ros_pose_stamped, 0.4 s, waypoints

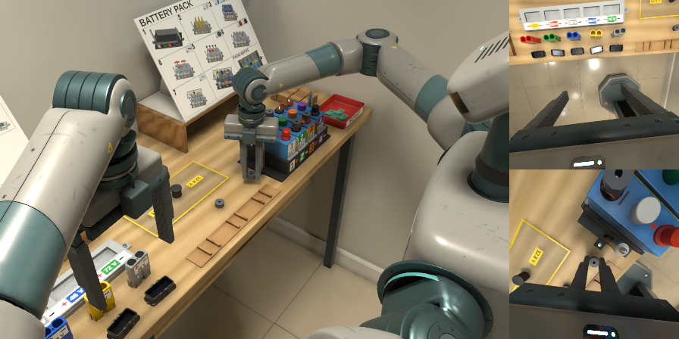R 590 -248 35, 0 0 -100, -91 -41 0, 23. L 451 287 292, 0 0 -100, 0 -100 0, 128. Base. Camera 81 565 803, 41 -67 -62, -85 -53 0
right_pose: {position: {x: 0.5896, y: -0.2483, z: 0.0350}, orientation: {x: -0.838, y: 0.545, z: 0.003, w: 0.000}}
right_gripper: {position: 0.0230}
left_pose: {position: {x: 0.4513, y: 0.2873, z: 0.2915}, orientation: {x: 1.000, y: 0.000, z: -0.001, w: 0.001}}
left_gripper: {position: 0.1280}
base: {forward: 0.0000, left: 0.0000, turn_left: 0.000}

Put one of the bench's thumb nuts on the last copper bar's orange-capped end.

right_pose: {position: {x: 0.5907, y: -0.2523, z: 0.1671}, orientation: {x: -0.935, y: 0.354, z: -0.001, w: 0.000}}
right_gripper: {position: 0.0000}
left_pose: {position: {x: 0.4511, y: 0.2872, z: 0.2917}, orientation: {x: 1.000, y: 0.000, z: -0.001, w: 0.000}}
base: {forward: 0.0000, left: -0.0002, turn_left: 0.000}
